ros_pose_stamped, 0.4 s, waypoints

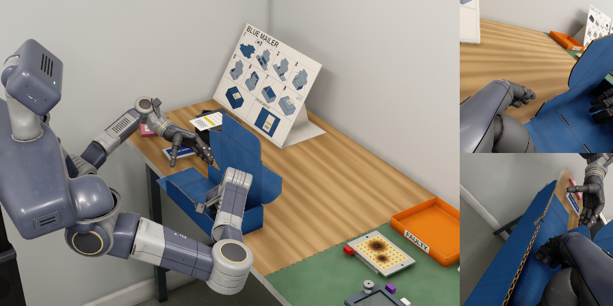R 511 -33 17, 25 3 -97, -3 100 2, 73, tips 13 1 124, 19 89 125, 4 90 125, -13 91 122, -28 92 108. L 553 216 56, -28 -82 -50, -95 31 3, 96, tips 15 12 123, 21 -105 124, 4 -106 126, -13 -107 121, -28 -104 102. Base. Camera -308 -1372 1221, 45 72 -53, 85 -53 0
right_pose: {position: {x: 0.5110, y: -0.0326, z: 0.0172}, orientation: {x: -0.013, y: 0.992, z: 0.013, w: 0.125}}
right_gripper: {position: 0.0733}
right_thumb: {thumb_x: 0.0129, thumb_y: 0.0011, thumb_z: 0.1241}
right_index: {index_x: 0.0192, index_y: 0.0887, index_z: 0.1252}
right_middle: {middle_x: 0.0041, middle_y: 0.0900, middle_z: 0.1251}
right_ring: {ring_x: -0.0127, ring_y: 0.0908, ring_z: 0.1218}
right_little: {little_x: -0.0280, little_y: 0.0923, little_z: 0.1082}
left_pose: {position: {x: 0.5532, y: 0.2156, z: 0.0557}, orientation: {x: 0.516, y: -0.697, z: 0.284, w: 0.410}}
left_gripper: {position: 0.0960}
left_thumb: {thumb_x: 0.0149, thumb_y: 0.0124, thumb_z: 0.1229}
left_index: {index_x: 0.0207, index_y: -0.1055, index_z: 0.1243}
left_middle: {middle_x: 0.0035, middle_y: -0.1059, middle_z: 0.1257}
left_ring: {ring_x: -0.0126, ring_y: -0.1069, ring_z: 0.1212}
left_little: {little_x: -0.0283, little_y: -0.1043, little_z: 0.1023}
base: {forward: 0.0000, left: 0.0000, turn_left: 0.000}

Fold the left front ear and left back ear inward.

right_pose: {position: {x: 0.5122, y: -0.0352, z: 0.0009}, orientation: {x: -0.014, y: 0.993, z: 0.010, w: 0.120}}
right_gripper: {position: 0.0698}
right_thumb: {thumb_x: 0.0148, thumb_y: 0.0047, thumb_z: 0.1243}
right_index: {index_x: 0.0211, index_y: 0.0902, index_z: 0.1257}
right_middle: {middle_x: 0.0041, middle_y: 0.0893, middle_z: 0.1251}
right_ring: {ring_x: -0.0126, ring_y: 0.0909, ring_z: 0.1218}
right_little: {little_x: -0.0281, little_y: 0.0923, little_z: 0.1082}
left_pose: {position: {x: 0.5543, y: 0.2149, z: 0.0543}, orientation: {x: 0.516, y: -0.696, z: 0.283, w: 0.411}}
left_thumb: {thumb_x: 0.0150, thumb_y: 0.0118, thumb_z: 0.1233}
left_index: {index_x: 0.0206, index_y: -0.1055, index_z: 0.1244}
left_middle: {middle_x: 0.0036, middle_y: -0.1061, middle_z: 0.1256}
left_ring: {ring_x: -0.0126, ring_y: -0.1070, ring_z: 0.1212}
left_little: {little_x: -0.0278, little_y: -0.1040, little_z: 0.1020}
base: {forward: -0.0001, left: -0.0001, turn_left: 0.000}
